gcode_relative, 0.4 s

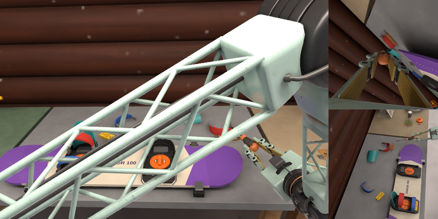R 608 -665 133, 95 19 -24, -30 78 -56, 32. Camera -93 -367 717, 86 5 -51, 4 -100 -3

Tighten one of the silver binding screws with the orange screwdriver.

G91 G1 X1.3 Y39.7 Z32.8 A-22.9 B2.4 C15.5 S16.9
